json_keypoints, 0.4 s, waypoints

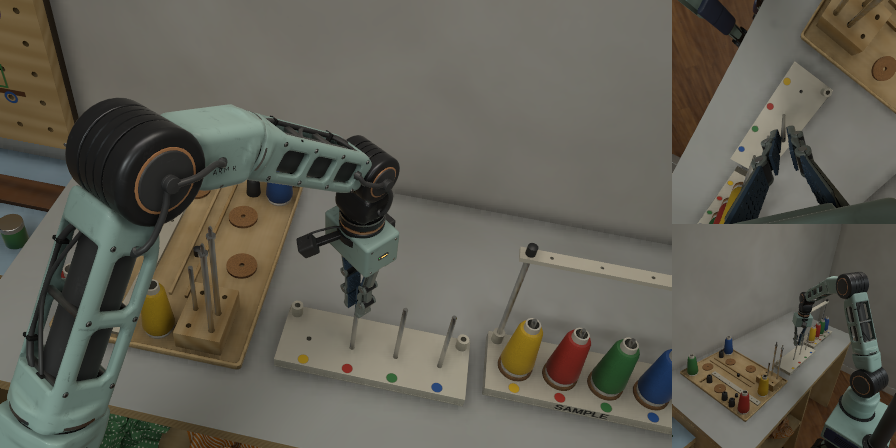R 474 -257 156, 3 -5 -100, 65 76 -1, 14. Base. Camera -209 -309 1028, 69 10 -72, 20 -98 6
{"arm": {"points": [470.2, -251.9, 275.4, 463.5, -270.2, 155.8, 485.2, -244.5, 155.4]}, "base": [0.0, 0.0, 0.000]}

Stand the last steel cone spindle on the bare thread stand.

{"arm": {"points": [469.3, -248.7, 306.3, 459.6, -271.3, 186.7, 489.1, -236.5, 186.4]}, "base": [-0.2, 0.0, 0.000]}
